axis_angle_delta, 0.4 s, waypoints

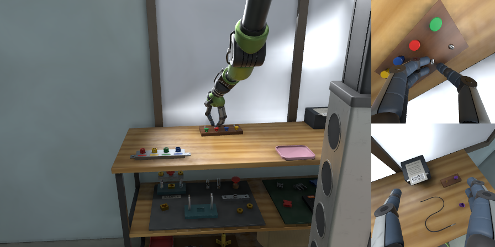R 606 -174 203, 71 -6 -71, -9 -100 0, 126, tips 0 -75 146, 12 74 147, -12 74 147. L 654 395 33, 0 0 -100, 52 85 1, 13, tips 0 15 146, 12 -15 147, -12 -14 147. Base. Camera -615 285 494, 92 18 -34, 18 -98 -3

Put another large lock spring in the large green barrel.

right position: 0.0 0.0 0.0
left position: -0.1 0.0 -0.2; gripper: 0.3; thumb: 0.0 -0.5 0.0; index: 0.0 0.6 0.0; middle: 0.0 0.5 0.0
base: 0.0 0.0 0.0
